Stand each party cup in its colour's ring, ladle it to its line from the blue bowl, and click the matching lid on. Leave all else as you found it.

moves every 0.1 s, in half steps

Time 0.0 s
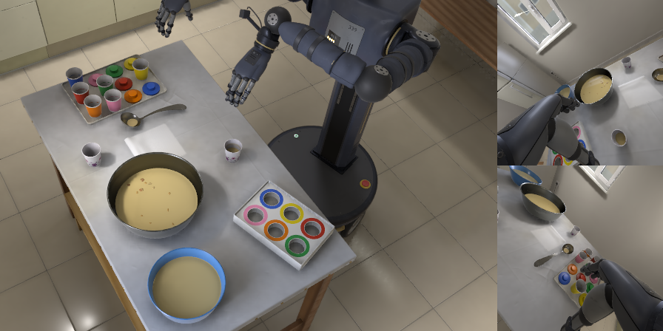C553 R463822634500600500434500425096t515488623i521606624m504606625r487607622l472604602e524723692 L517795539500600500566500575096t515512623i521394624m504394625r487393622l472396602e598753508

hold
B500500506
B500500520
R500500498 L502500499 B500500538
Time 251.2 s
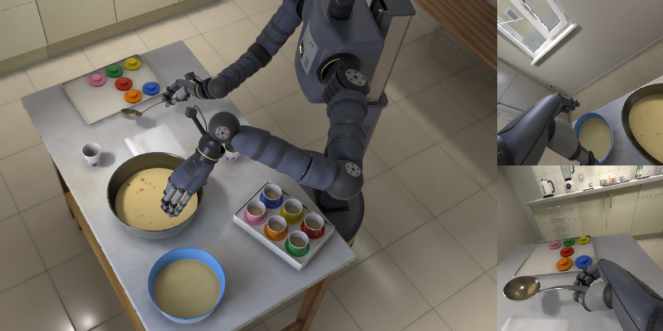C553 R457865584435571473467506594002t515543624i524564625m506556625r490541561l479541555e536854638 L482796446500600500576500565096t515512623i521394624m504394625r487393622l472396602e576771444

R502536500
R502528500500502500500
R500522500
R500518500t501503499m500499499
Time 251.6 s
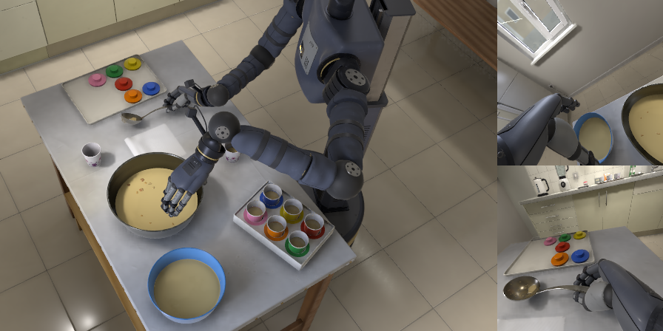C553 R457873584434571476472507596003t515542624i524564625m506556625r490541561l479541555e538855637 L481795446500600500576500565096t515512623i521394624m504394625r487393622l472396602e576771444

R500510502t501501500i500499500
R500504502t500499500i500501500m500501500
Rt500498500i500502500m500502501
Rt500497500i500503500m500504501
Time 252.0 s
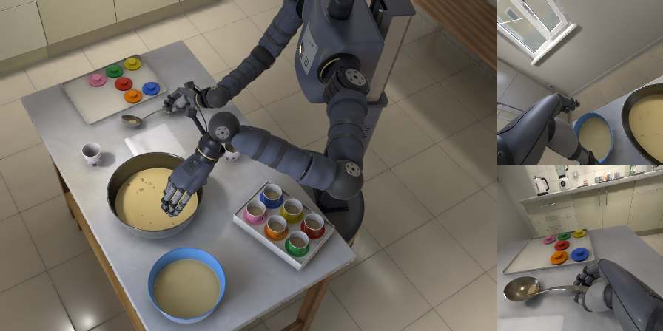C553 R457875584434571476472507596005t514541624i524565626m506557625r490541561l479541555e539855637 L481795446500600500576500565096t515512623i521394624m504394625r487393622l472396602e576771444

Rt500496500i500504500m500505500
Rt500487500i500509500m500510500r500500502l500500501
Rt501482500i500513500m500514500l500499503
Ri500509500r500499503l500498503
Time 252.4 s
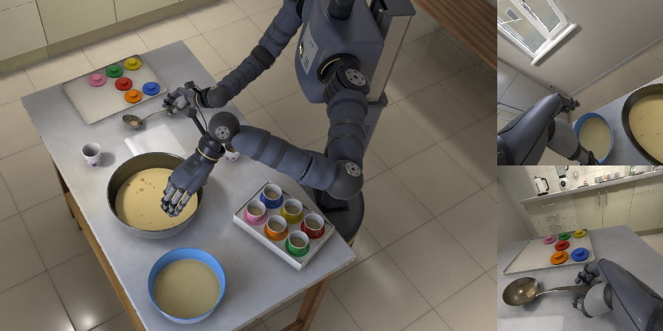C553 R457875584434571476472507596025t515530625i524574626m506567625r490541562l478540556e539855637 L481795446500600500576500565096t515512623i521394624m504394625r487393622l472396602e576771444

Ri500502500r500499503l501499503
Rt500496500i500496500m500503500r500500502l500500502
Rr500500502
Rl500500501
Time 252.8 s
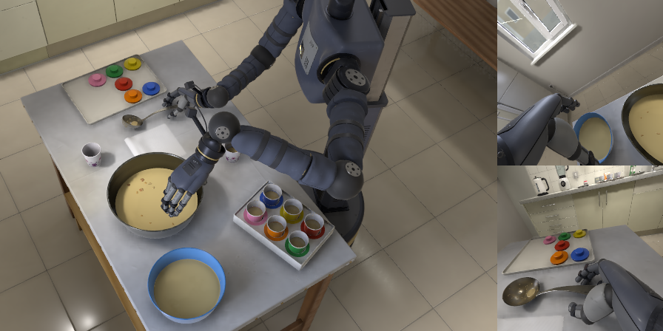C553 R457875584434571476472507596038t515521625i524574626m506573625r490540565l478539559e539855637 L482795446500600500576500565096t515512623i521394624m504394625r487393622l472396602e576771444

Rm500501500
hold
hold
hold
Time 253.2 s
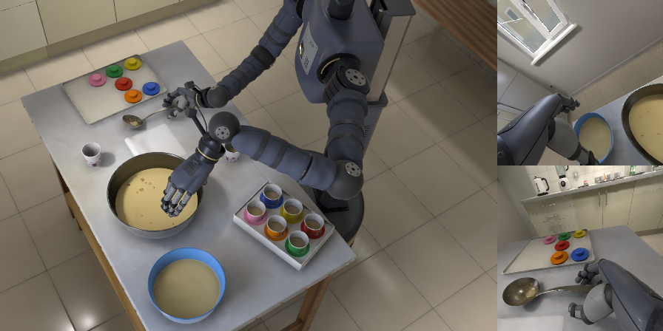C553 R457875584434571476472507596038t515520625i524574626m506574625r490540566l478539560e539855637 L482795446500600500576500565096t515512623i521394624m504394625r487393622l472396602e576771444

hold
hold
hold
R500502502
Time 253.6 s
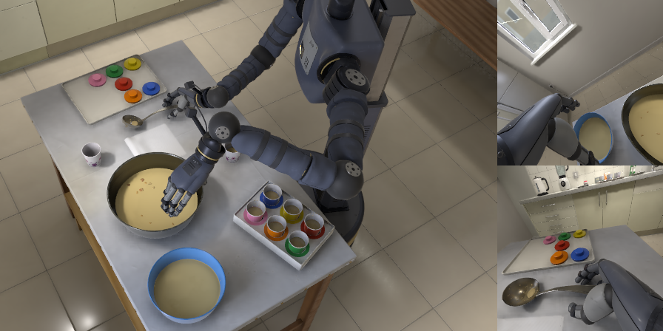C553 R457875584434571476472507596038t515520625i524574626m506574625r490540566l478539560e539855637 L482795446500600500576500565096t515512623i521394624m504394625r487393622l472396602e576771444

hold
R500498502
R500490500
R500478500
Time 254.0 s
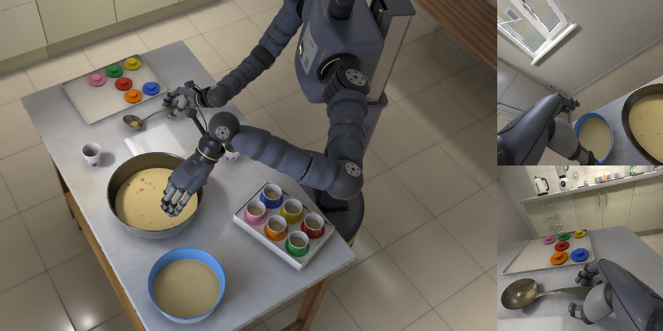C553 R457874584434571476472507596038t515520625i524574626m506574625r490540566l478539560e539855637 L482795446500600500576500565096t515512623i521394624m504394625r487393622l472396602e576771444

R500458500e485492500
R500440500m500499500e480490499
R500434500e479490493
R500432500e478490490
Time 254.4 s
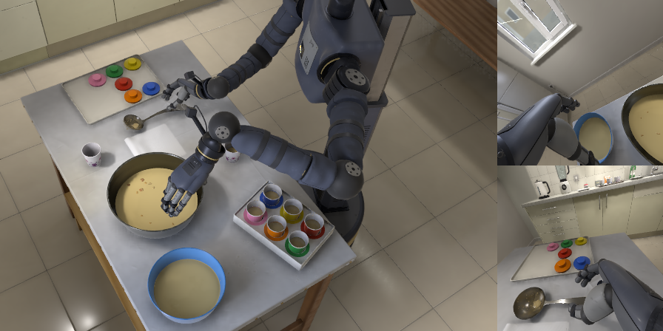C553 R457862584434571475472507596038t515520625i524574626m506573625r490540566l478539560e535853636 L481795446500600500576500565096t515512623i521394624m504394625r487393622l472396602e576770444

R498436501502498500500
R495444505502496499500t500498500i500501500m500502500
R486460513505490497500
R477476519509482496500
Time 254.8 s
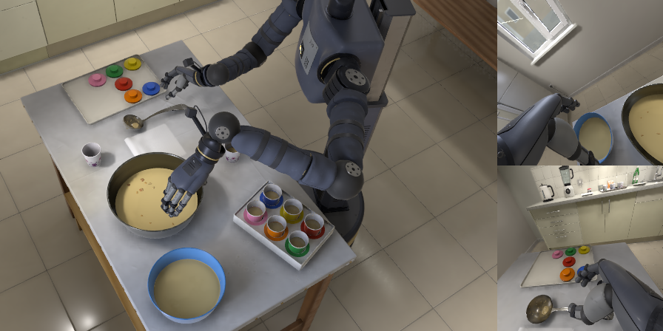C553 R457851585435571474469506595039t515520625i524574626m506574625r490540566l478539560e530851636 L482796446500600500576500565096t515512623i521394624m504394625r487393622l472396602e576770444

R468490527514476495500
R464496530516472494500
R461498532516470492500e475480558
R461498532516470494500
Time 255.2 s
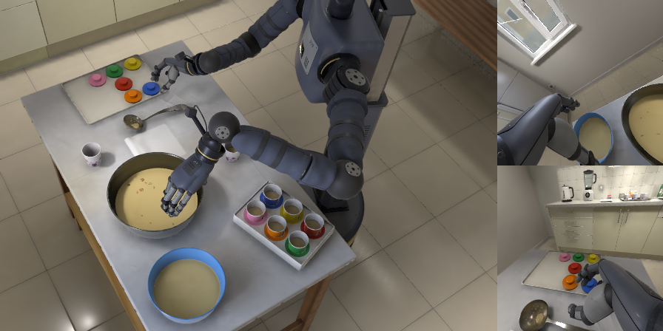C553 R449849592445578471449497586041t515519625i524575626m506575625r490540566l478539560e525847646 L481795446500600500576500565096t515512623i521394624m504394625r487393622l472396602e576770444

R461498532516470494500
R463498532516470492500
R463498532515470491500
R461500532514470493500
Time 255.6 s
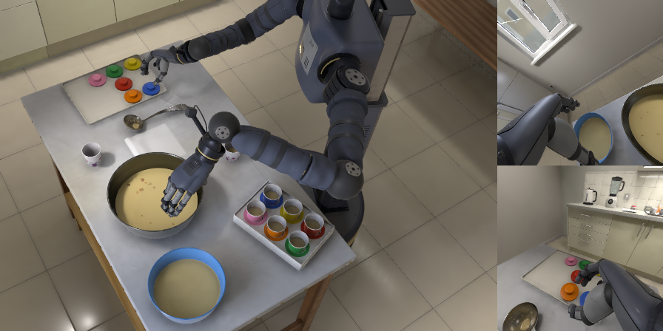C553 R441849599458585469430491571041t515519625i524575626m506575625r490540566l478539560e521842657 L481795446500600500576500565096t515512623i521394624m504394625r487393622l472396602e576770444

R461498532516470494500
R463498532516470494500
R462496530516472494500e480464540
R462498530516472494500
